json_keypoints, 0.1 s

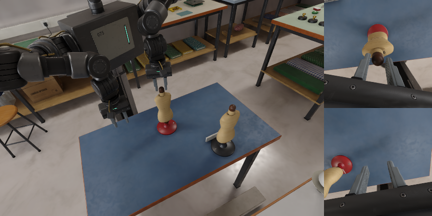R 430 -241 252, 0 0 -100, -35 -94 0, 41. L 448 -1 301, 0 0 -100, -67 -74 0, 33. Base. Camera 947 -413 809, -55 44 -71, 70 70 -11
{"right": {"points": [429.6, -240.9, 372.5, 440.3, -212.4, 252.5, 419.2, -269.4, 252.5]}, "left": {"points": [448.2, -1.1, 421.4, 430.5, -21.0, 301.5, 465.9, 18.3, 301.4]}, "base": [0.0, 0.0, 0.000]}

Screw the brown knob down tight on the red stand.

{"right": {"points": [429.4, -240.9, 372.4, 440.1, -212.4, 252.4, 419.0, -269.4, 252.4]}, "left": {"points": [447.5, -0.6, 421.3, 441.9, -26.6, 301.3, 453.4, 25.0, 301.2]}}
